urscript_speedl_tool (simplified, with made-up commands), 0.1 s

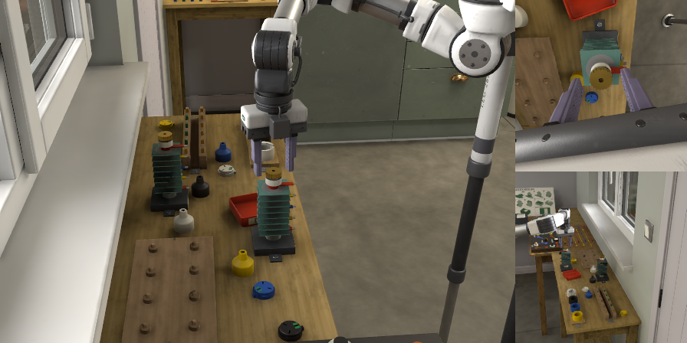R 30 560 1047, 1 100 1, 96 -1 28, 51. Base. Camera 737, 0 48 88, 100 0 0

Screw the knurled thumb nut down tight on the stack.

speedl(in_tool([0.002, 0.001, -0.165, 0.00, 0.00, 0.00]), a=5)
rq_move(128)
set_base([0.000, 0.000, 0.00])
